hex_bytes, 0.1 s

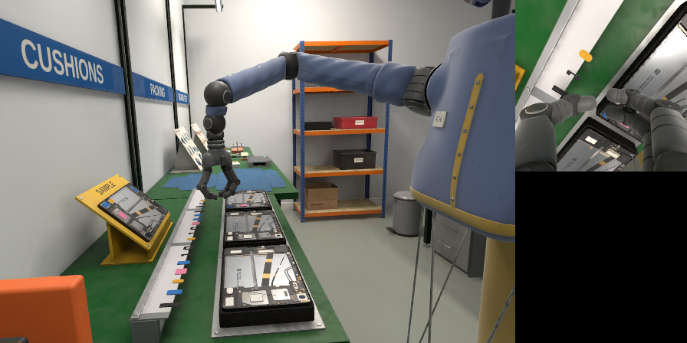R -144 299 1118, 1 100 -1, 79 0 61, 13, tips 0 -19 159, 15 17 160, -15 17 160. Base. Camera 1163, -1 18 98, 100 3 0

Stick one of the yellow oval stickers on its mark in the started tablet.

8917DF7F27F27FA5F9E86800800800800800800800800800800800800
